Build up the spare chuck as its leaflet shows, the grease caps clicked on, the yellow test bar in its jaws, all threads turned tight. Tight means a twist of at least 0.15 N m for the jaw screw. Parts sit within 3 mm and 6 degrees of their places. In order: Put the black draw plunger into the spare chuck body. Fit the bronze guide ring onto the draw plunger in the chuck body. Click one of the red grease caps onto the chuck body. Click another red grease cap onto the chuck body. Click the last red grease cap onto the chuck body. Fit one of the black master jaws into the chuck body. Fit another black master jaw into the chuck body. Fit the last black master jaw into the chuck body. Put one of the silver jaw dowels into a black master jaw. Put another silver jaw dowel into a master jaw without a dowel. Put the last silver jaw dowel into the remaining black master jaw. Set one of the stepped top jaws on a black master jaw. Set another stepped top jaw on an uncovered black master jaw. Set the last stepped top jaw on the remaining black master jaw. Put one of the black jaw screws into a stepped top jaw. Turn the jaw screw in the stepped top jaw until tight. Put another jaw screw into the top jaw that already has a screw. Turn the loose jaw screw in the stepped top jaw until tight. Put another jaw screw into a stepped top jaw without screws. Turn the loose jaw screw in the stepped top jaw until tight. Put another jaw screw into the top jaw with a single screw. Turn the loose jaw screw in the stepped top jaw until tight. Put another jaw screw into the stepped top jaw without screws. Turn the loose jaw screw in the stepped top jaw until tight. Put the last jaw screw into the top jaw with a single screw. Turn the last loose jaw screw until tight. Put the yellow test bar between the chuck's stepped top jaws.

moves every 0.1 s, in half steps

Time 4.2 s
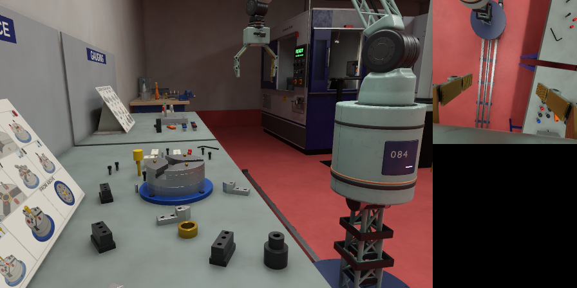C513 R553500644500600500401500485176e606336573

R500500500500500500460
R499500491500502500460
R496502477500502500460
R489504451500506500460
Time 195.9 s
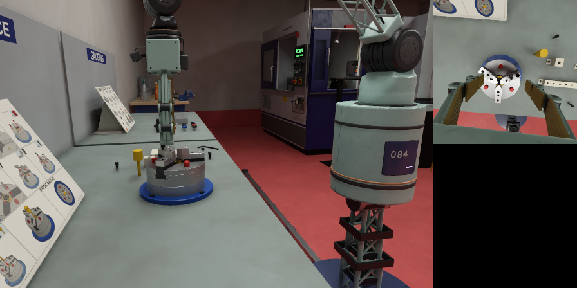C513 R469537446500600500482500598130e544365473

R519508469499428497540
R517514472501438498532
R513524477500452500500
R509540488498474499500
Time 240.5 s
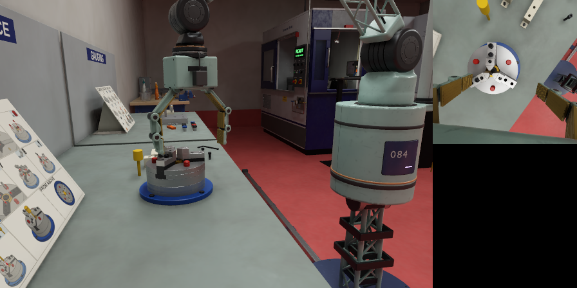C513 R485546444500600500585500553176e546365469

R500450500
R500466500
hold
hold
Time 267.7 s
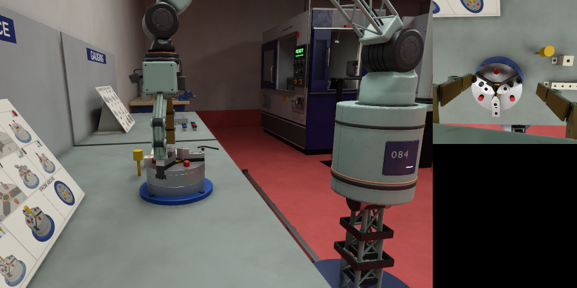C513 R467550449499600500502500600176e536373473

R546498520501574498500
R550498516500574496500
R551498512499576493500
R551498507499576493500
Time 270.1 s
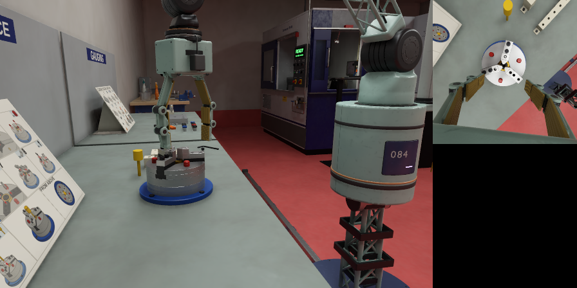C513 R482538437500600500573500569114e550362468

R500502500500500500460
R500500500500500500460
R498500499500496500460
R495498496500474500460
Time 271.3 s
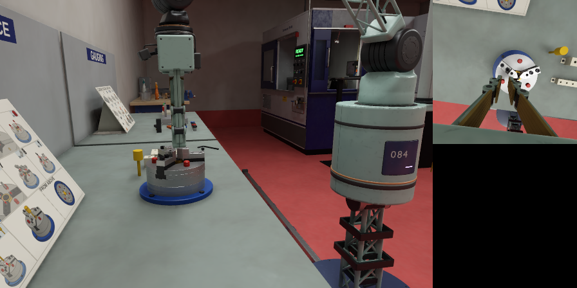C513 R477537433500600500476500597020e548364466

R487498489500428500500
R487500489500428500500
R487502489500428500500
R487502490498428499500
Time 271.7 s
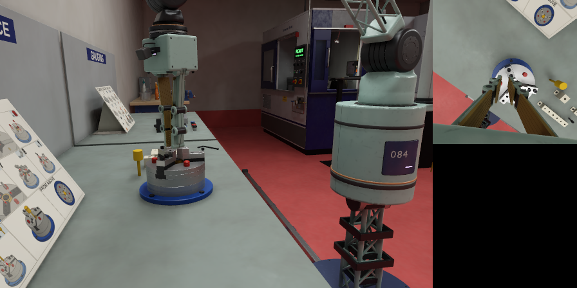C513 R474537431501600501430500572020e547366464

R487500490497428501500
R487502490499428502500
R489502489499428502500
R487504489500428500500
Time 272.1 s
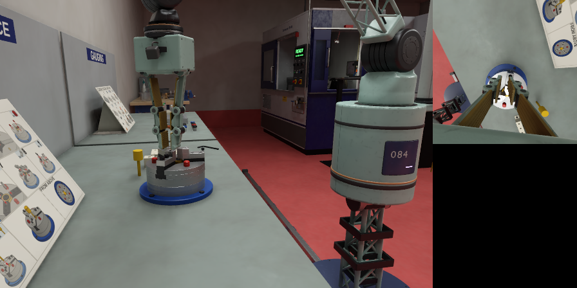C513 R471537428500600500404500526020e546367463

R487504490500428500500
R487506489500426500500
R487506489500428500500
R488510491499434502500
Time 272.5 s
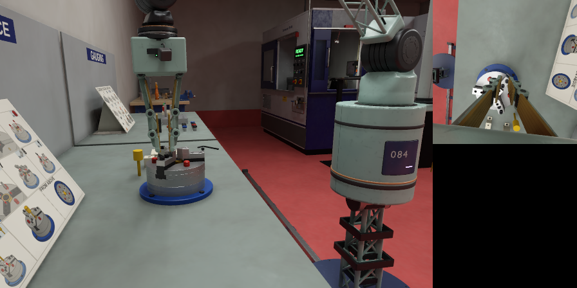C513 R469538426501600501403501474020e544370462

R490516492497444501500
R495524496497466501500
R496530499500488500500
R499522497
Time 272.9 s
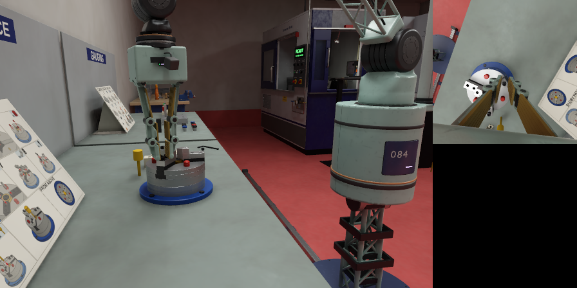C513 R468543425501600500411501454020e541373460

R498508495499502502480
R498498495
R499498497
R498500499500500500500
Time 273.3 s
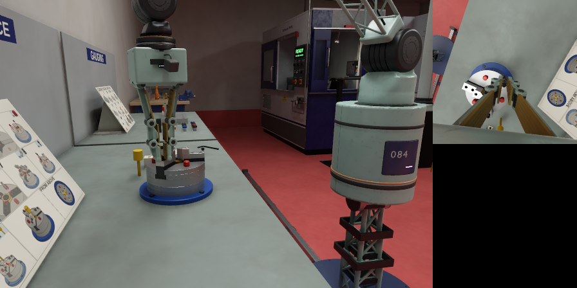C513 R468544425500600500411500455011e541374460

R498500499
hold
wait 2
R496500500500534500500
R492500499500564500500
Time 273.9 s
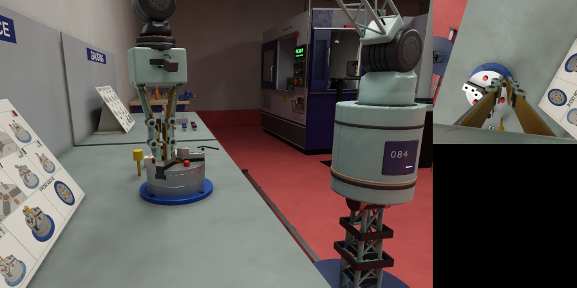C513 R468544424500600500408500462011e541374460

R494500500500556500500
R496500499499526502500
hold
hold
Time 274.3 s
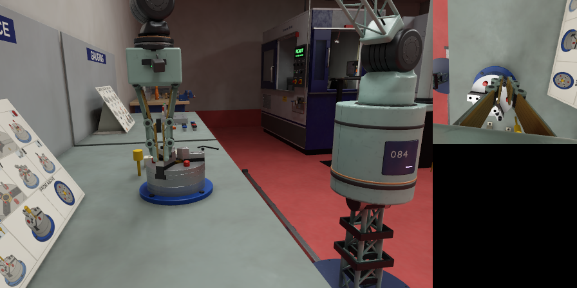C513 R467544424500600500401500486011e540374460

R498500499500500500510
R498500499500500500508
hold
hold
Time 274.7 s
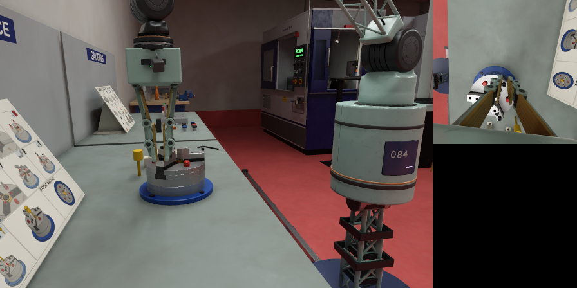C513 R466544424500600500401500486020e540374460

hold
hold
R502486501
R501470503500500500509
R503462514499504502500
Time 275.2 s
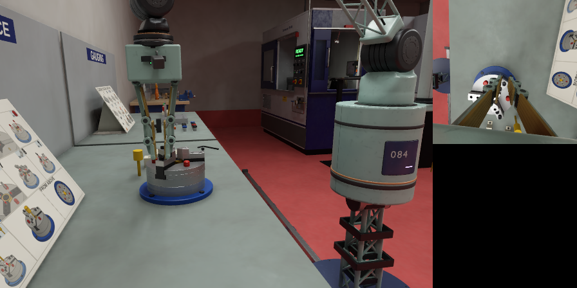C513 R467541425500600500401500486020e542373460

R506466533500510500500
R513476565500520500500
R518484591500526500500
R522494608501530498500
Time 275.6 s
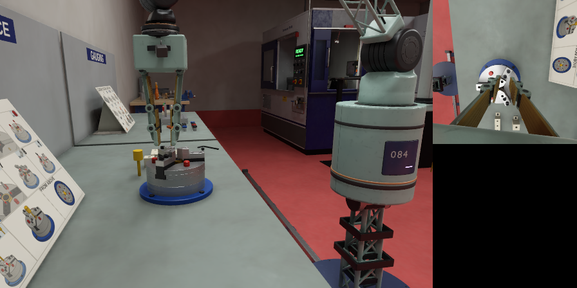C513 R469536437499600500400499499029e545366468

R521500610501534498500
R520508611501534498500
R520510611503532499500
R520512611503532499500
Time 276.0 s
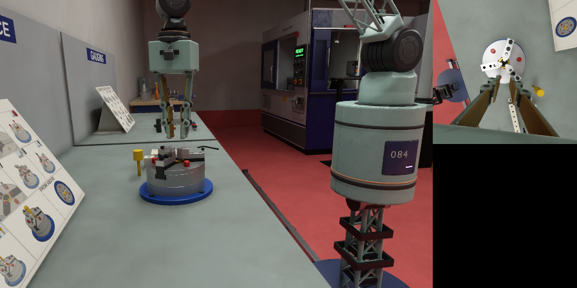C513 R473536460499600499403499523029e546361482

R521516610503534497500
R523518610503534497500
R521520610503532499500
R521520610503532499500
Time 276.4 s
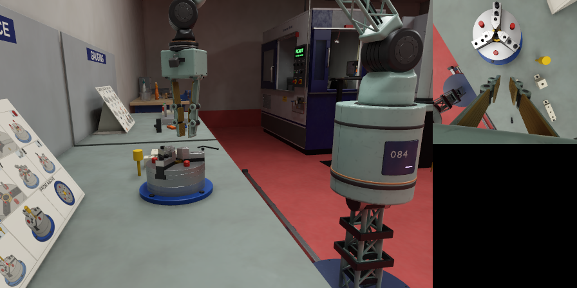C513 R478540483500600498411500545029e545359495

R521520610504532500500
R519524609505532498500
R522524608504532500500
R521528610503532499500
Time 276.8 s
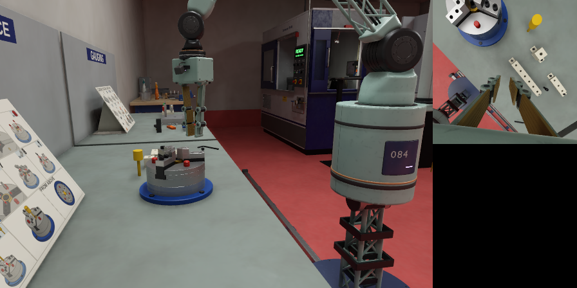C513 R482545505500600499424501565029e543359509

R520528607503532499500
R520532607503532499500
R519536604504532500500
R519540598504530500500
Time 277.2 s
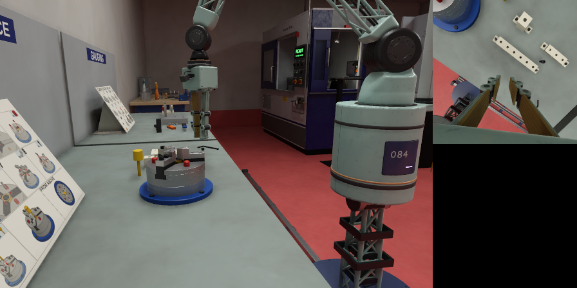C513 R487551528500600498441501581029e540362524

R515540586504526500500
R513536559504516500500
R506530533504508500500
R502518512
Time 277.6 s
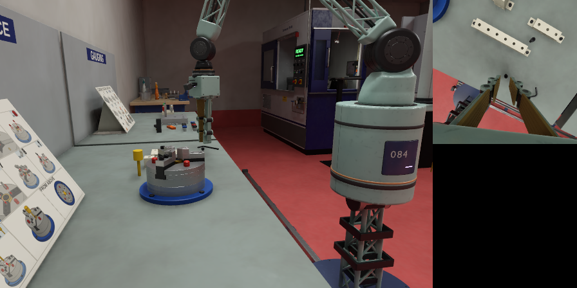C513 R489559541500600499453501588029e537367534

hold
hold
hold
hold
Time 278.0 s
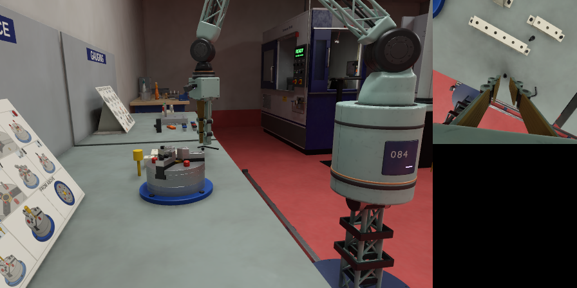C513 R489560541500600500453500588029e536367533

hold
hold
R500508500
R500518500500502500500
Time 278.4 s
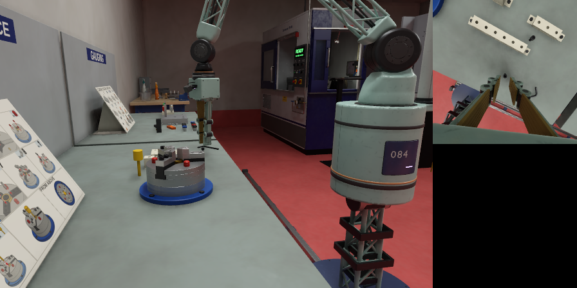C513 R489561541500600500453500588029e536367533

R500524500
R501522498
R500514500
R500510500
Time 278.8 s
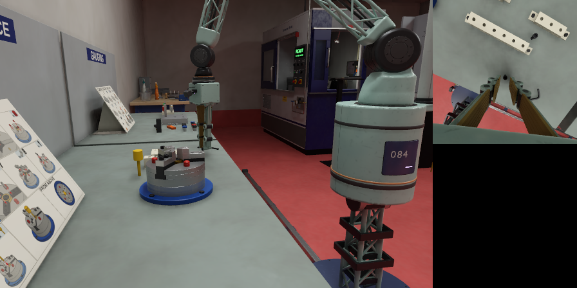C513 R489565541500600500453500589029e533371533

hold
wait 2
R500500500500500500471
hold
hold
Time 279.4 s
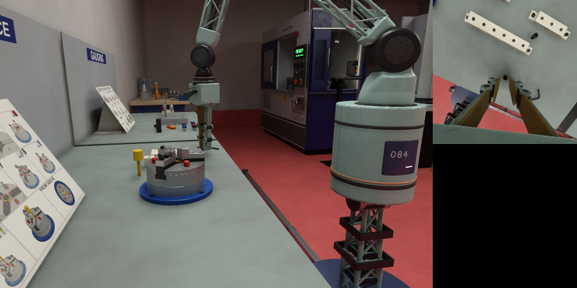C513 R489565541500600500453500589028e533371533

hold
hold
hold
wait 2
R499492497
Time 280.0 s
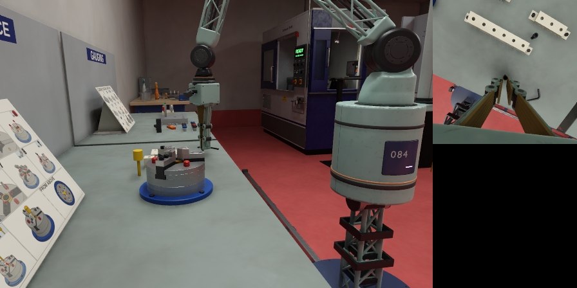C513 R489565541500600500453500589011e533371533

R500482494
R499472476500502500500
R499468454500506500500
R497462426501510498500
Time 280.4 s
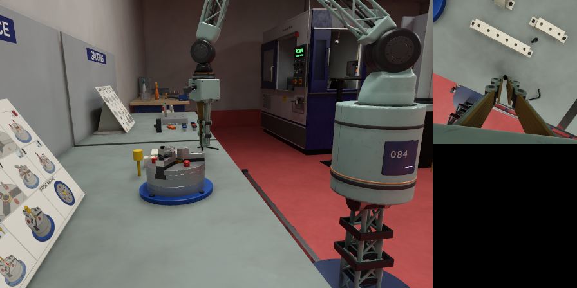C513 R489560536499600500455500589011e536367530

R498458409501514498500
R497456400498514499500
R499460399498514499500
R498462398496514499500
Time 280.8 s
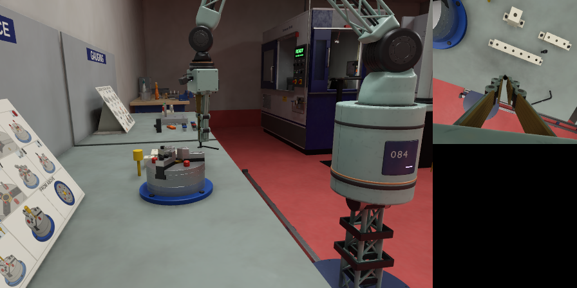C513 R489551516500600502465498593011e541361514

R498462396496514499500
R498462396496514499500
R496464395496514500500
R496466395496514499500
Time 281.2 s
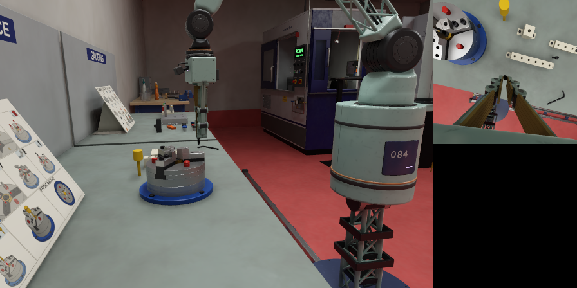C513 R488543495500600502475498597011e547356500

R498466396496514499500
R496466395496514499500
R497468393496514500500
R497474393496514500500
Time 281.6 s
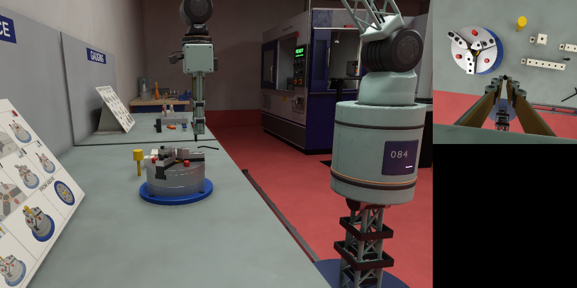C513 R487536473500600502485498599011e552354488

R497476393496514499500
R498482396496514499500
R498490402496514499500
R497504426496510500500
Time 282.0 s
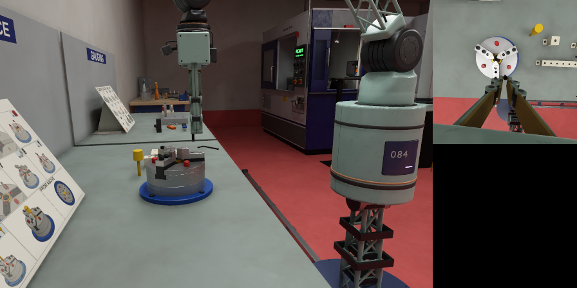C513 R487532452500600502495498600011e555355476

R497516454496506500500
R497520480
R500518496496502500500
hold
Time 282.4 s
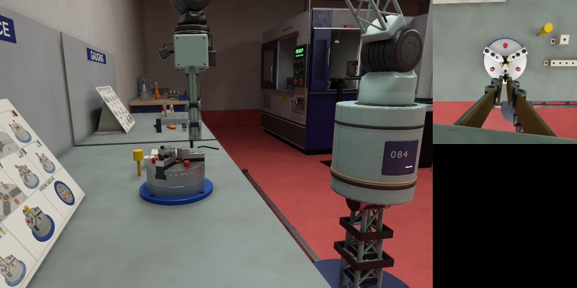C513 R487535445500600501498499600011e553357472

R499504502
hold
hold
hold
hold
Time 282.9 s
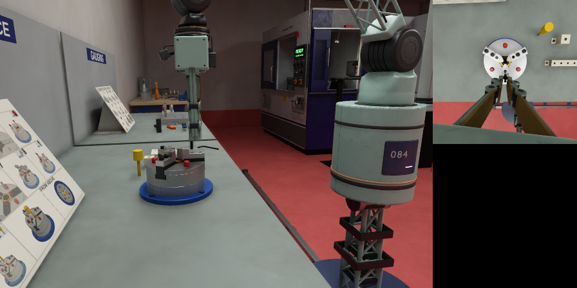C513 R487536445500600500498500600011e553357473

hold
R500506500
R500510500
R500512500
R500510500
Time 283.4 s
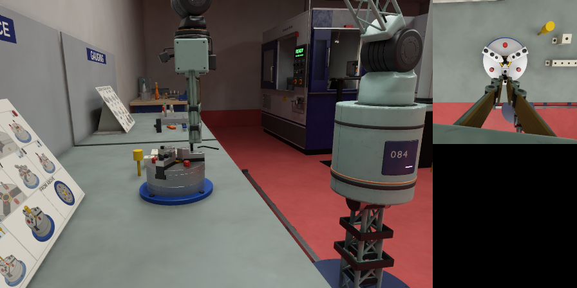C513 R487538445500600500498500600011e552358472

R500508500
R500508500
hold
hold
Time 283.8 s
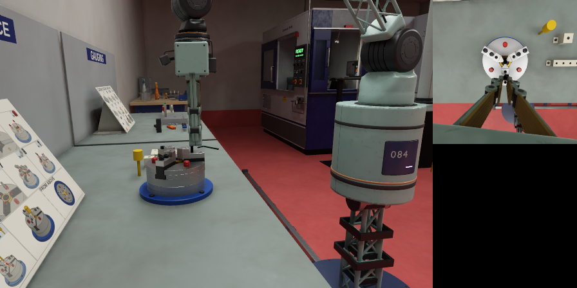C513 R487539445500600500498500600011e551359472

hold
R500506500
R500514500
R500516500
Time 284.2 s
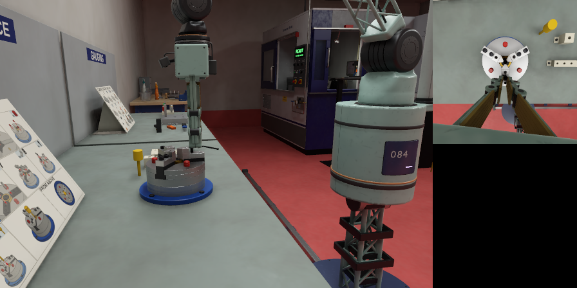C513 R487541445500600500498500600011e550360471

R500514500
R500510500
R500508500
hold
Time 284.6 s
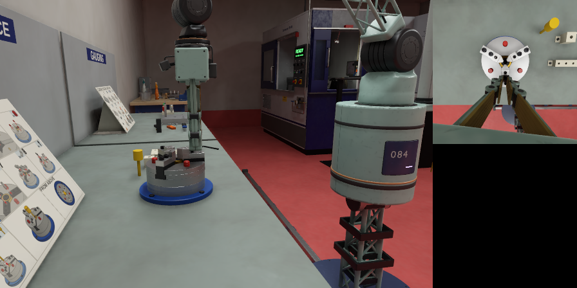C513 R487542445500600500499500600011e549361471

hold
R499502497500516500500
R499502497500532500510
R499500497500526500507
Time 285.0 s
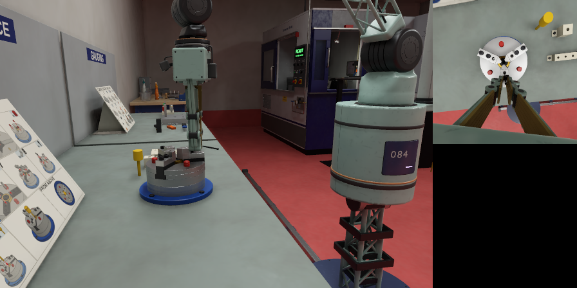C513 R487542445500600500513500599017e549361471

hold
hold
hold
R500492500
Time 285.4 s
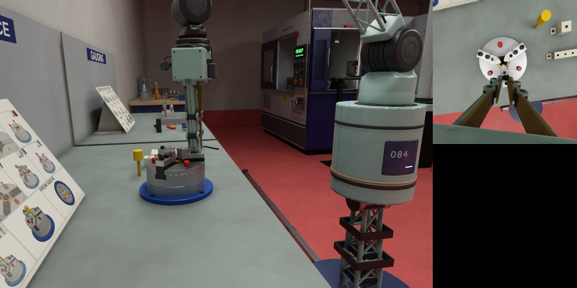C513 R487542445500600500514500599018e549361471

R498482499500496500540
R491476501500478500540
R481478499500454500540
R472484500500436500540
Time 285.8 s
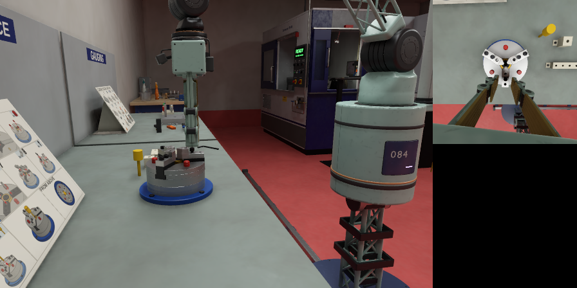C513 R484538445500600500492500600047e551359472

R468490498500426500540
R468496500500420500540
R466498499500420500540
R468498500500422500540
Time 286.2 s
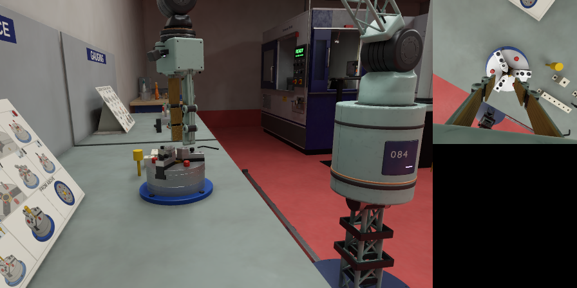C513 R477537445501600500439500579059e548362472

R466500499499422502540
R466502499499420502540
R468504500499420502540
R467504497499422502540
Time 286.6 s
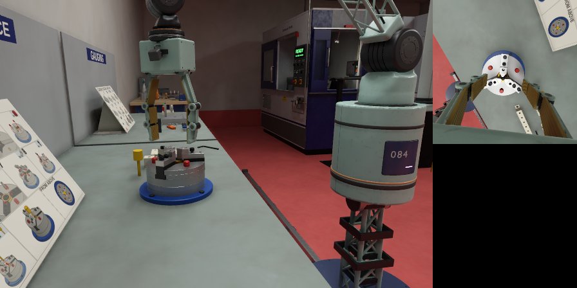C513 R470537445501600500405501533113e545365473

R468508500499424502540
R470514499499430502540
R476522501499442502540
R485536500501466503527
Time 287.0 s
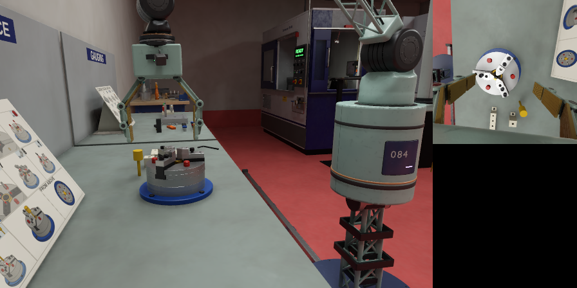C513 R465541444501600500401501486170e540369472

R496548500
R503548499
R500538500
R490518498
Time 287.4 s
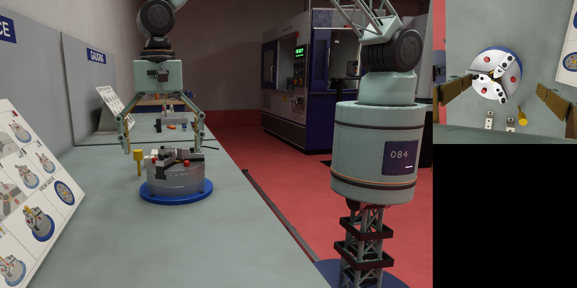C513 R464549444500600500401500484175e536374470

R483504495
R486500486
R493500476
R494498467
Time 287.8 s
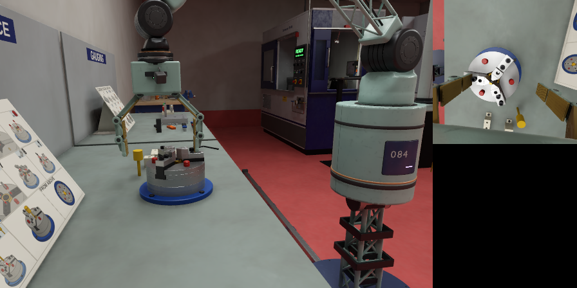C513 R464550442500600501401500483176e535376469

R494498467
R499498480
R503498499
R500498528
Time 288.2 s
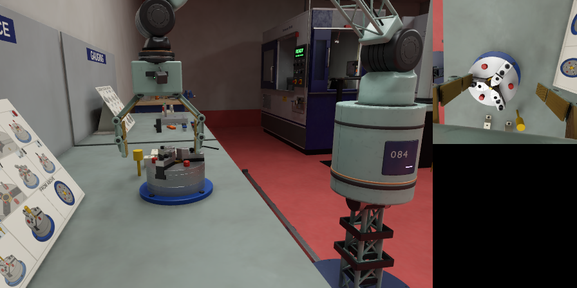C513 R464550440499600501401499484175e536375467

R494498547
R488500536
R485500511
R489500485
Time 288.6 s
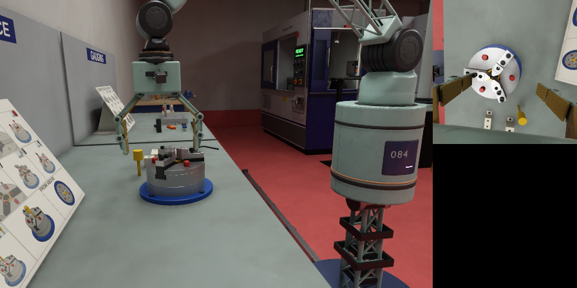C513 R463550445500600500401500484176e535375471

R493500469
R495498457
R495498457
R492498471
